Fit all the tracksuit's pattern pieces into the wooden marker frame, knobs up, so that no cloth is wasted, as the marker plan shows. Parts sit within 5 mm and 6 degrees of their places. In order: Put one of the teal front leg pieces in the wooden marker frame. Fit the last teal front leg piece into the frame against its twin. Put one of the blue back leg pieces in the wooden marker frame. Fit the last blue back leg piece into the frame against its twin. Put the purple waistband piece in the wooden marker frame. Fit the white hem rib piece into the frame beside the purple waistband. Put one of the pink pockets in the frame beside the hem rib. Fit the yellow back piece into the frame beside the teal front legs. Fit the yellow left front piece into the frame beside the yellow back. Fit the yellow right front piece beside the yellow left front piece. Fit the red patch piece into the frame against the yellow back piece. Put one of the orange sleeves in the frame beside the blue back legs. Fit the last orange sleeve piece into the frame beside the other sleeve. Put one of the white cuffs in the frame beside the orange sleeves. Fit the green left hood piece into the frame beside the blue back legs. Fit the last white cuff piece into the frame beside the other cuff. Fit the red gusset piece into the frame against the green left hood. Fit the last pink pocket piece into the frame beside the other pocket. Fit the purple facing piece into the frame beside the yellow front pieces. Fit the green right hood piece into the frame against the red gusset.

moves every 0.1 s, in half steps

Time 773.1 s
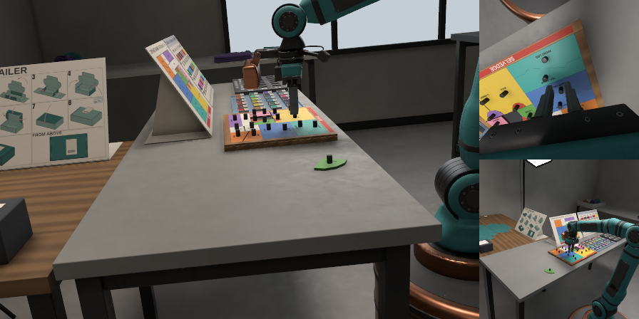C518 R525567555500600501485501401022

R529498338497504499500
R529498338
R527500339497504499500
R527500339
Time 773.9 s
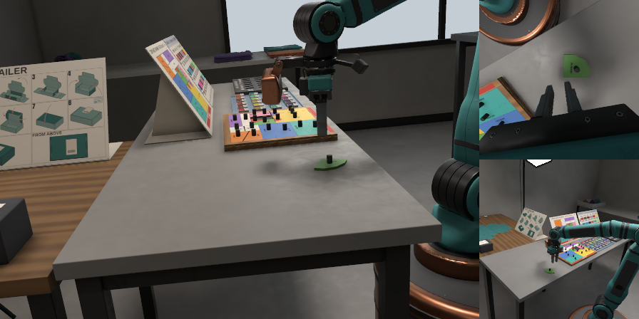C518 R534568501500600502481501402022

R512528432
R508524465
R504518485
R503512496498500501500
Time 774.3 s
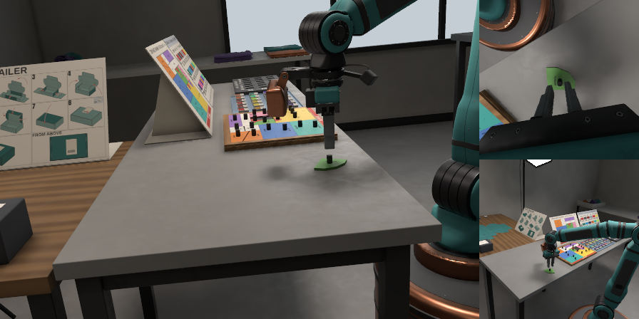C518 R536573492500600501481501402022

hold
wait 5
R501498502
hold
hold
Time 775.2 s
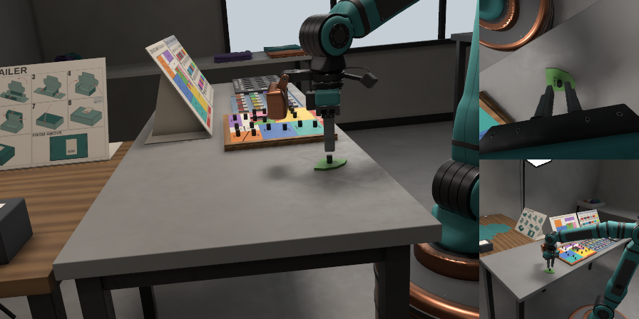C518 R535574493500600500481500402022

hold
R500510500
R500520500
R500530500
R501532502
